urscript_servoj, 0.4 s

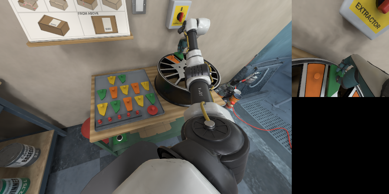R joints 61 57 49 33 -79 -3, 478 -743 1000, 0 0 -100, 83 -56 0, 9, tips 15 34 124, 24 58 125, 6 58 125, -9 40 62, -20 38 55. Torso joints 281. Base. Head -40 49. Camera 93 -57 1371, 44 -42 -80, -63 -77 5
servoj([1.0700, 0.9904, 0.8634, 0.5713, -1.3728, -0.0459])
rq_move(232)
set_thumb([0.015, 0.034, 0.124])
set_index([0.024, 0.058, 0.125])
set_middle([0.006, 0.058, 0.125])
set_ring([-0.009, 0.040, 0.062])
set_little([-0.020, 0.038, 0.055])
set_torso([0.281])
set_base([0.000, 0.000, 0.0000])
set_head([-0.6905, 0.8508])

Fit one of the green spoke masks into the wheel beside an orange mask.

servoj([1.0561, 0.9938, 0.8797, 0.5790, -1.3770, -0.0354])
rq_move(255)
set_thumb([0.016, 0.045, 0.121])
set_index([0.023, 0.054, 0.124])
set_middle([0.006, 0.055, 0.123])
set_ring([-0.009, 0.040, 0.063])
set_little([-0.020, 0.039, 0.055])
set_base([0.000, 0.000, 0.0001])
set_head([-0.6893, 0.8507])
